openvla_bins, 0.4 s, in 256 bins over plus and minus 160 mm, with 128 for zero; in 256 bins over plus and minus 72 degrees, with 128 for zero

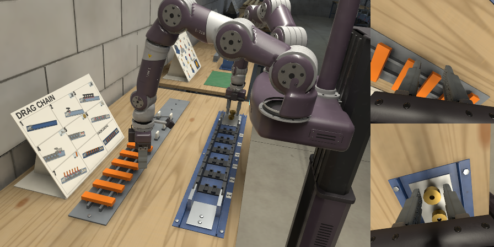R 245 -60 1599, -8 89 44, 94 21 -26, 41. L -143 124 1037, -7 90 44, 13 44 -89, 42. Base. Camera 656, 7 -90 -44

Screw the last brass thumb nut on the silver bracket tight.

128 128 128 128 128 128 3 128 128 128 128 128 128 113 128 128 128
